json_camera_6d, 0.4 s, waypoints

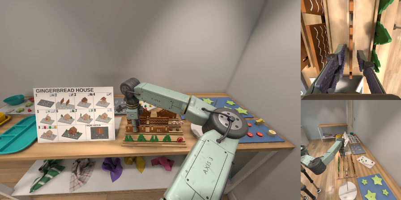R -85 150 587, 0 84 55, -2 55 -84, 26. Base. Head -24 33. Camera 1367, 0 -83 -55
{"arm": {"position": [-0.085, 0.150, 0.587], "rotation": [1.000, 0.009, -0.015, -0.018, 0.546, -0.837], "gripper": 0.026}, "base": [0.000, 0.000, 0.000], "head": [-0.418, 0.584]}

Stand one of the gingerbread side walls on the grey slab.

{"arm": {"position": [-0.085, 0.151, 0.588], "rotation": [1.000, 0.010, -0.014, -0.017, 0.547, -0.837], "gripper": 0.007}, "base": [0.000, 0.000, 0.000], "head": [-0.418, 0.584]}
